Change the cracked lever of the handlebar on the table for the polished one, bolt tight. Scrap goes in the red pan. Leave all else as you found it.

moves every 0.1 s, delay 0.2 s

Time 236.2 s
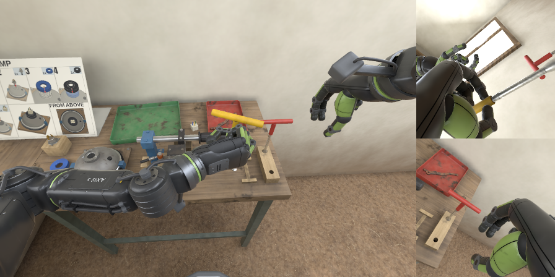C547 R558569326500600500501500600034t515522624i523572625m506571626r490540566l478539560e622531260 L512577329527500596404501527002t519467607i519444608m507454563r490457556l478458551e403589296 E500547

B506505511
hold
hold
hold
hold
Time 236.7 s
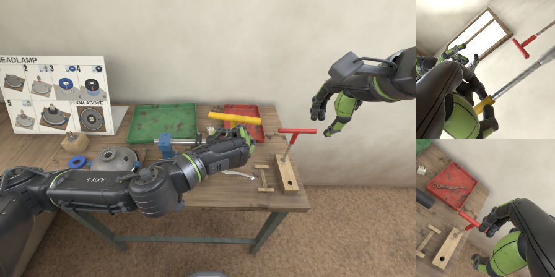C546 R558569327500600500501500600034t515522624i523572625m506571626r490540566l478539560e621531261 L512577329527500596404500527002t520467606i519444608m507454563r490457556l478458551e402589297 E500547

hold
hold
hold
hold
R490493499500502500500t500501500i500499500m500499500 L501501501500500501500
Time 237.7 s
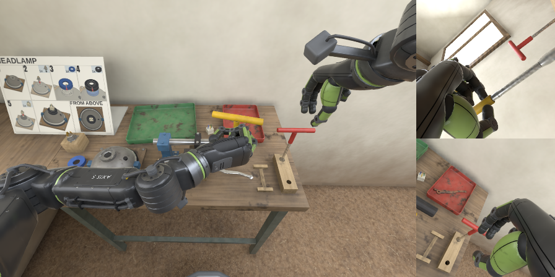C547 R546562328500600500510500600024t515528624i523567625m506567625r490540566l479539559e613520271 L514579332527500596404496527002t519466606i519444608m507454563r490457556l478458551e404588298 E500547

R457490502501509500500t500496501i500501501m500502501r500500501l501500500e458471526 L505504503500500503500
R456495502501508500500e456476525 L503502502500500502500
R458499503500507500500m500502501l500500501
R463501503500506500500
R472502501500505500500 L499499499
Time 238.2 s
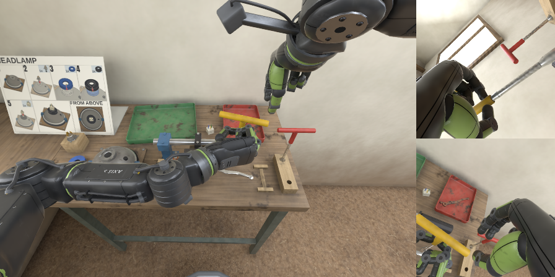C547 R524557331500600500525500597026t515527624i523568626m506568625r490540567l479539560e591506284 L517582334527501596404491527002t519466606i519444608m507454563r490457556l478458551e407587301 E500547

R481501500500504500500r500500499 L500499499
R491500499
R498499499
hold
hold
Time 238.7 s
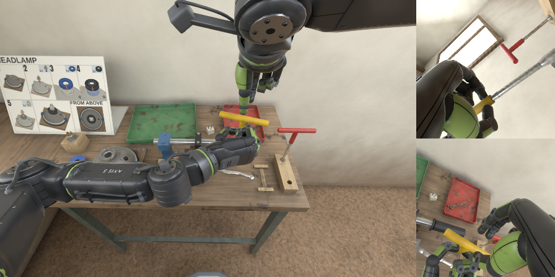C547 R515558332500600500531500595027t515526624i523568626m506568625r490540566l479539560e581503289 L517582334527501596404491527002t519466606i519444608m507454563r490457556l478458551e407587300 E500547

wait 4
L500498498
hold
L500498498t499494497i502508496
hold
hold
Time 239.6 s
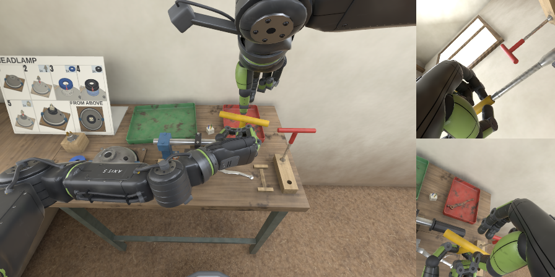C547 R515558332500600500531500595027t515526624i523568626m506568625r490540566l479539560e581503289 L517582334527501596404491527002t519466606i519444608m507454563r490457556l478458551e407587300 E500547

R500502499501500501500t500501500i500499500m500499500
R501506498501500502500t500505499i500496499m500497499l500500499
R501509498501500503500t500503500i500496500m500497500
R501509498501499503500t500505499i500496499m500497499
R502509498501499504500t500500501i500499500m500499500
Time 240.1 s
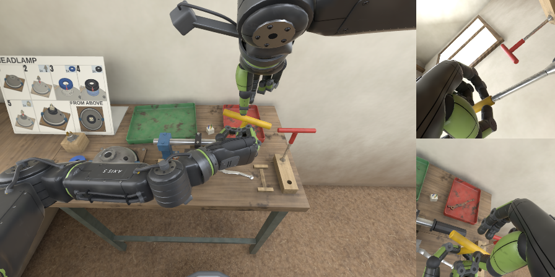C547 R515560332498600501531500595022t515528624i523566625m506566625r490540566l478539559e583505289 L517581334527501596404491527002t518466606i520444608m507454563r490457556l478458551e407587301 E500547

R501510498501500504500t500504499i500498499m500498499
R501510499t500498500i500501500m500501500e503503501
R500510499t500499500m500500501
R499509499
R499508499
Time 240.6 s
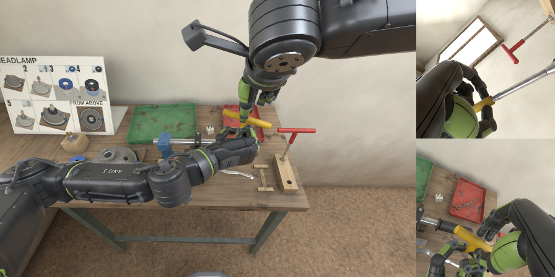C547 R516566332493600502530500595018t515531624i523563625m506564624r490540566l478539559e585507290 L517582334527501596404491527002t518466606i520444608m507454563r490457556l478458551e407587300 E500547

R499506499
R499504499
hold
hold
R500499499
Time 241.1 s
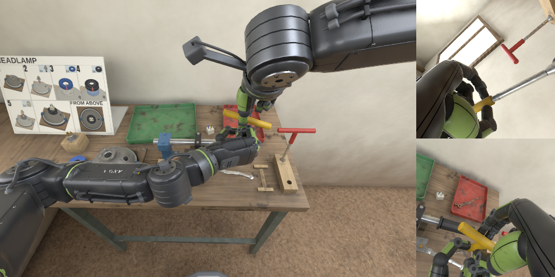C547 R516570332493600502530500595020t515530624i523564625m506564626r490540566l478539559e585508291 L517582334527501596404491527002t518466606i520444608m507454563r490457556l478458551e407587300 E500547

hold
hold
R503498499500498504500
R505498499500496508500
R506498499501496508500
R505498499501497506500
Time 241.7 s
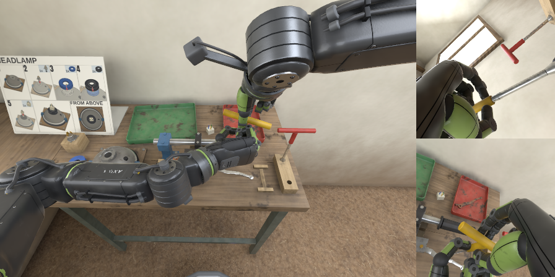C547 R516570332489599502529501596020t515530624i523564625m506564626r490540566l478539559e590511290 L517582334527501596404491527002t518466606i520444608m507454563r490457556l478458551e407587300 E500547

hold
R499499499500499501500
Lt502495497i500509495
hold
hold
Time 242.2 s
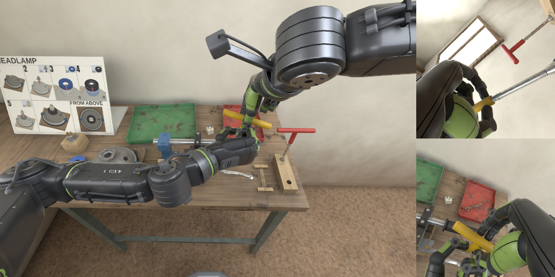C547 R517569332482598502524502597019t515530624i523564625m506564626r490540566l478539559e594513288 L517582334527501596404491527002t518466606i520444608m507454563r490457556l478458551e407587300 E500547

Rt500506500i498497500m498496500
Rt501514497i498493498m498493497
Rt502516495i499493498m499493497
Rt503517494i500493498m500493497
R500499499t502517493i500493498m500493497
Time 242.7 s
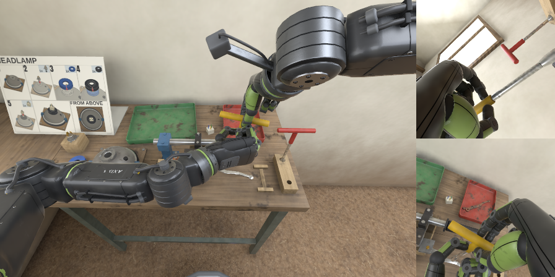C547 R517569332482598502524503597010t516536624i522561624m505560624r490540566l478539559e594513288 L517582334527501596404491527002t519466606i519444608m507454563r490457556l478458551e407587300 E500547

Rt501517493m499493497
hold
hold
hold
Lt498503502i499496502
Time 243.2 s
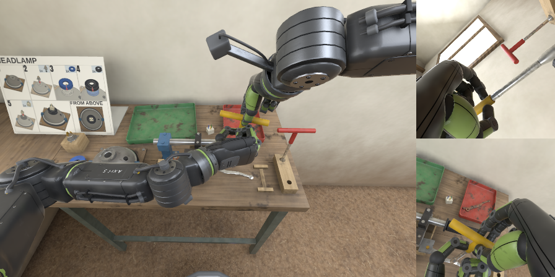C547 R517569332482598502524503597008t516538623i523562625m503560624r490540566l478539559e594513288 L517582334527501596404491527002t519466606i519444608m507454563r490457556l478458551e407587300 E500547

Lt496504504
Li501496502
Lt497504504i501495502
Lt498504504i501495502
Lt498504504
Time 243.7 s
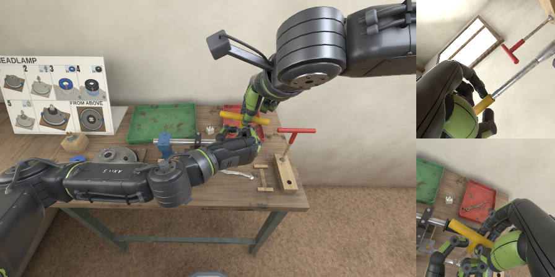C547 R517569332482598502524503597008t516538623i523562625m503560624r490540566l478539559e594513288 L517582334527501596404491527009t515471611i520438611m507454563r490457556l478458551e407587300 E500547

Lt498504503i501501501
Lt498505503
Lt498505503
Lt499505503i501503501
Lt499505502
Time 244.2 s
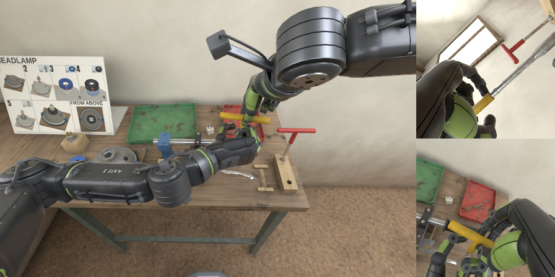C547 R517569332482598502524503597008t516538623i523562625m503560624r490540566l478539559e594513288 L517582334527501596404491527018t512479616i521437613m507454563r490457556l478458551e407587300 E500547

Lt499504502i500503501
hold
R499498499499500497500 Li499503500
R499498499498500494500 Lt499501501i499503500
R498498499498500492500 Lt497501501
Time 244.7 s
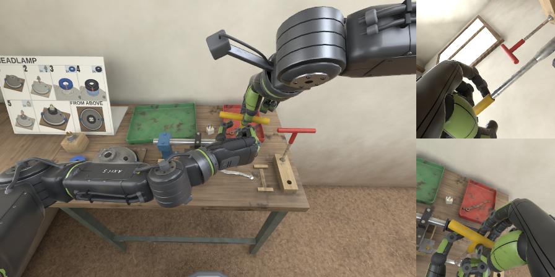C547 R517569332483599502524503597008t516538623i523562625m503560625r490540566l478539559e593513289 L517582334527501596404491527022t511484619i521440614m507454563r490457556l478458551e407587301 E500547

R498498499498500490500 Lt497502501i500503500
R498498499498500489500 Lt498503502i500502501
R498498500498500490500e481489504 Lt499503502i501502501
R498498499498500491500 Lt499503502i501501501
R499498499499500493500 Lt499504501i501499501
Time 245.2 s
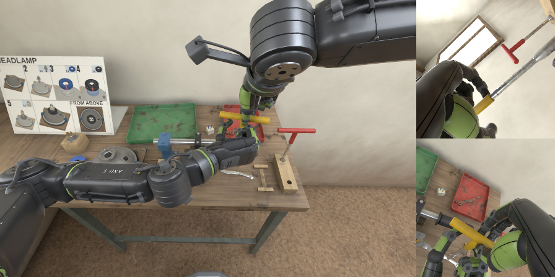C547 R517569332500600497525503597008t516539622i523562625m503561625r490540566l478539559e585508291 L517582334527501596404491527025t507488622i520440617m507454563r490457556l478458551e407587300 E500547

R500498499499500496500 Lt499502501i500497502
Li500496502
Lt500501500i499496501
Li499497501
Li499499501
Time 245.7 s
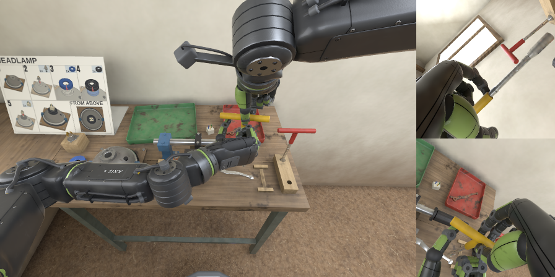C547 R517569332506600495525503597008t516539622i523562625m503561625r490540566l478539559e581507292 L517582334527501596404491527031t506491623i521435620m507454563r490457556l478458551e407587300 E500547

Li499502501
Li500501501
R500499499501500502500 L501499496i501500501
R500499499502500504500 L502499492i501498501
R501499498503500507500 L501500487
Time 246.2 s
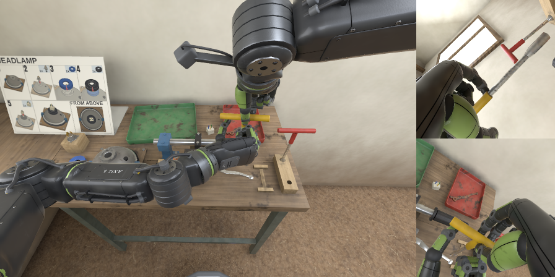C547 R517569332505600496525503597008t516539622i523562625m503560625r490540566l478539559e582507292 L517582333527501596404491527032t506491623i520434621m507454563r490457556l478458551e407587300 E500547

R502499498504499508500 L499499483i500499501
R502499498504500508500 L497499479t499501501
R501499498503500508500 L495499477
R500499498502500506500 L495499480t499501500i500499501
R500499499502500504500 L496499485
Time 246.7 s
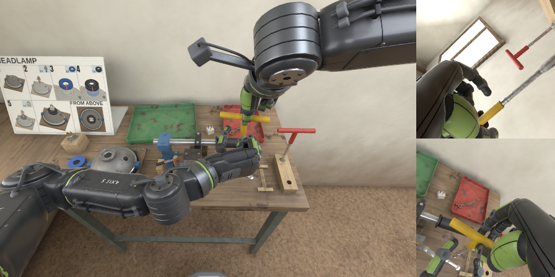C547 R517569332492600502525500597008t516539622i523562625m503560624r490540566l478539559e589510290 L516582324527501596404491527034t506493624i521432623m507454563r490457556l478458551e408590299 E500547

L497499491
Li500499501
hold
Li500499501
Lt509509501i495476501m500501509r500502507l501502506
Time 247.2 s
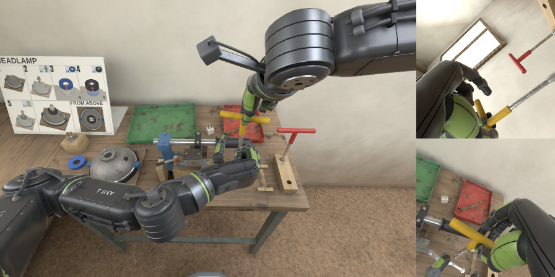C547 R517570332488599503525500597008t516539622i523562625m503560624r490540566l478539559e591511289 L515582321527501596404491527036t505493623i521430624m507454563r490457556l478458551e408592298 E500547

L496499499498499502500t510519499i495465499
L492500500494498505500t508517499
L486503502490496507500i498487498m500501505r500500502
L483507505487495508500r500500502l500500502
L480509506486495509500t500501500r500500502
R499499499500499500500 L479510506486495508500r500500502l500500502
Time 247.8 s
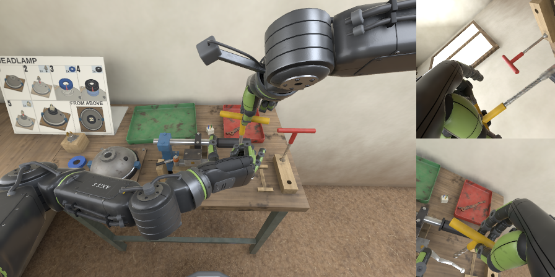C547 R517569332488599503525500597008t516539622i523562625m503560624r490540566l478539559e591511289 L510584322522514596404486524071t515512623i515394624m507456573r490459563l479461557e406586301 E500547

R497499499500496500500 L478510507486494507500
R495498500500492500500 L478510508485494507500r500501501
R493498501500487500500 L478510507485494506500e486481499
R492499502500483500500 L477510507485493505500
R492500502500482500500e508508499 L478509508485493504500
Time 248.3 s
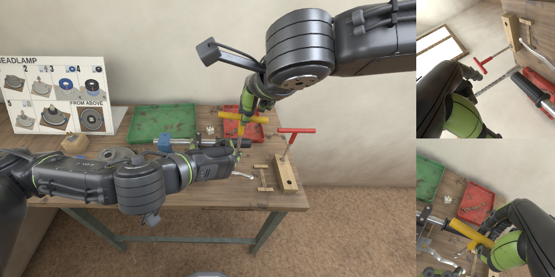C547 R516569332488599502516500599008t516539622i523562625m503560624r490540566l478539559e592513289 L499590326509541591404478520072t515513623i515395624m507457575r490460566l478461559e399576301 E500547

R491499502500482501500e507507500 L478508508485494503500
R490499502500482501500e506508501 L478508507485494502500
R490499502501482500500 L479507507485493502500
R491499502501482500500 L480507507484493501500
R491499502500482501500 L481506507485493500500
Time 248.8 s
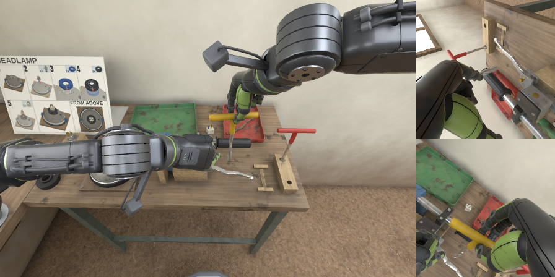C547 R511570334488599498483500598008t516539622i523562625m503560624r490540566l478539559e595517290 L486596330496565576404477514072t515513623i515395624m507457575r490460566l478461559e392570297 E500547

R491499502500482501500 L481506508485493499500
R491499502500482500500 L483505507486494498500
R491499502500482500500 L484505507486494497500
R490500501500482500500 L485505507486493497500
R490499501500482501500 L486506507485493496500
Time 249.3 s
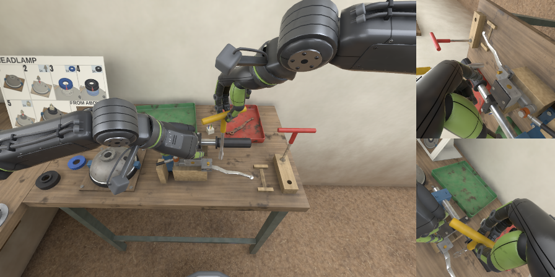C547 R506570335489599494451500587008t516539622i523562625m503560624r490540566l478539559e596522293 L476601333489583554402481508072t515513623i515395624m507457575r490460566l478461559e386568293 E500547

R491499502500482501500e496508507 L488506507486494495500
R491499502500482500500 L489506508487494494500
R491499501500482500500 L490506508487493493500
R491499501500484500500 L492505507488494493500
R493499501500486500500 L494504506490495494500
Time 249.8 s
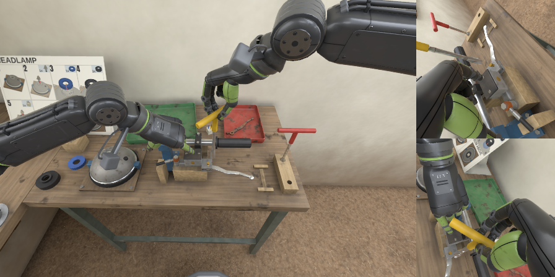C547 R501570337492599491425500566008t516539622i523562625m503560624r490540566l478539559e593527297 L469605337491595529400491500072t515513623i515395624m507457575r490460566l478461559e384569291 E500547

R495499501500489501500 L496503504493496495500
R497499500500493501500 L498502502496498497500
R498499499500496500500 L499500501498499498500
hold
hold
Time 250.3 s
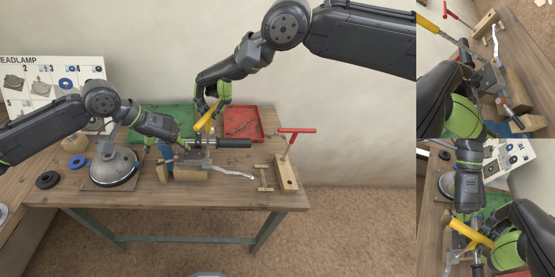C547 R498570338493599489413499549008t516539622i523562625m503560624r490540566l478539559e590531300 L467607339499599515400500494072t515513623i515395624m507457575r490460566l478461559e384571289 E500547

hold
hold
hold
R502498499 L502499499
hold
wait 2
